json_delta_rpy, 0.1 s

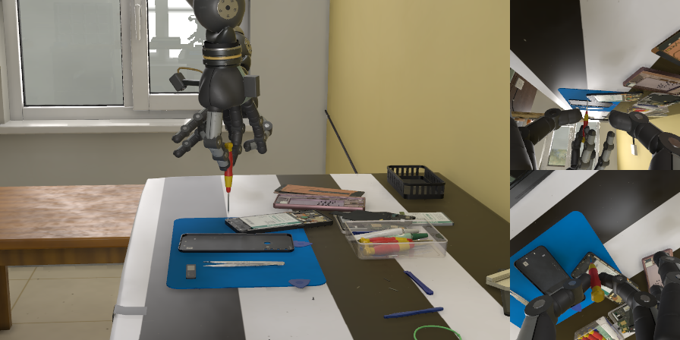R 331 87 809, 5 8 -100, 47 87 10, 5, tips 0 -13 144, 23 78 145, 0 11 146, -23 78 145. L 348 263 786, 0 -71 -70, 100 0 0, 29, tips 0 25 129, 23 -102 129, 0 -22 131, -23 -103 129. Base. Camera 307 -1061 1051, 6 97 -22, 100 -6 0

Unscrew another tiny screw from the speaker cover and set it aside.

{"right": {"position": {"x": 0.2, "y": -0.1, "z": -0.7}, "rotation": {"roll": 0.3, "pitch": -0.1, "yaw": -4.0}, "grip": 0.00}}
